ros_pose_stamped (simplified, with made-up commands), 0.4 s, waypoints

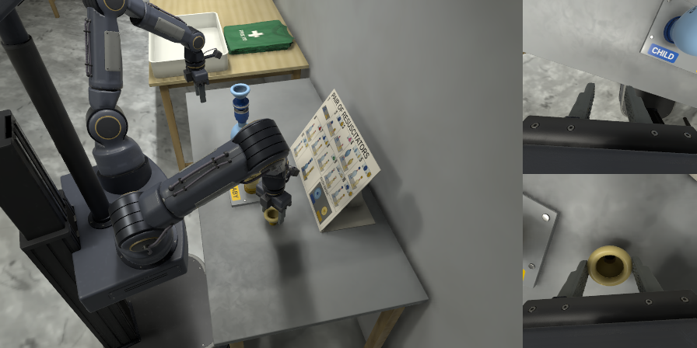R 453 -119 766, -1 0 -100, 34 -94 0, 60. L 402 379 942, 0 0 -100, 0 -100 0, 42. Base. Camera 94 -796 1749, 30 63 -72, 90 -44 -1
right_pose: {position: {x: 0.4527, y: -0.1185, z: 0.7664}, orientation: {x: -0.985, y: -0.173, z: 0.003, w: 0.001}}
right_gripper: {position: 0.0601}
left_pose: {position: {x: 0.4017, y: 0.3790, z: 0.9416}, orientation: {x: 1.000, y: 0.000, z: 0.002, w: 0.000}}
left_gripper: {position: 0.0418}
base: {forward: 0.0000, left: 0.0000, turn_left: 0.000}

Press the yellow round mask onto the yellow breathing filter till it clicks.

right_pose: {position: {x: 0.4517, y: -0.0891, z: 0.9072}, orientation: {x: -0.985, y: -0.172, z: -0.016, w: 0.001}}
right_gripper: {position: 0.0458}
left_pose: {position: {x: 0.4018, y: 0.3791, z: 0.9415}, orientation: {x: 1.000, y: 0.000, z: 0.003, w: 0.000}}
base: {forward: 0.0001, left: 0.0001, turn_left: 0.000}
